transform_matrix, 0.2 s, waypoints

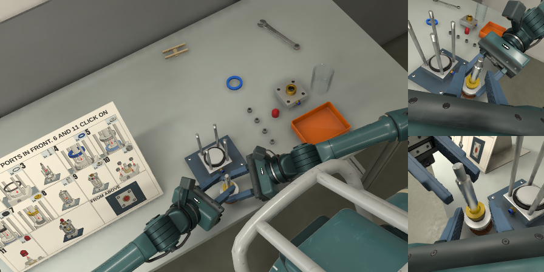R 387 3 55, 30 84 -46, 94 -34 0, 46. L 382 19 113, 31 -82 -47, -94 -35 0, 35. Base. Camera 43 138 1019, 46 -14 -88, -47 -88 -11
right matrix: 0.155 0.942 0.298 0.387 0.434 -0.336 0.836 0.003 0.887 0.000 -0.461 0.055; gripper: 0.046
left matrix: 0.164 -0.936 0.313 0.382 -0.444 -0.353 -0.823 0.019 0.881 -0.004 -0.474 0.113; gripper: 0.035
base: 0.000 0.000 0.000

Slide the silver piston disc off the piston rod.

right matrix: 0.154 0.942 0.298 0.387 0.433 -0.335 0.837 0.003 0.888 0.000 -0.460 0.079; gripper: 0.037
left matrix: 0.162 -0.936 0.313 0.369 -0.446 -0.352 -0.823 0.057 0.880 -0.006 -0.474 0.128
